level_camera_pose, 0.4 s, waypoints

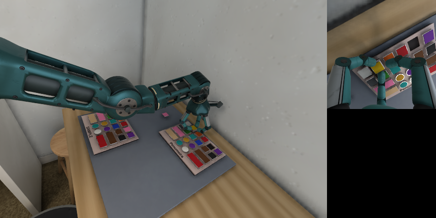R 198 448 498, 11 98 -15, -42 -9 -90, 27, tips 0 -23 137, 16 10 135, -21 12 137. Base. Camera 476, 7 58 81, 99 -12 0
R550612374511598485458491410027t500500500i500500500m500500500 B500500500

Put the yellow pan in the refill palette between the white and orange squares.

R550613374511598485458491410013t500504498m504498498
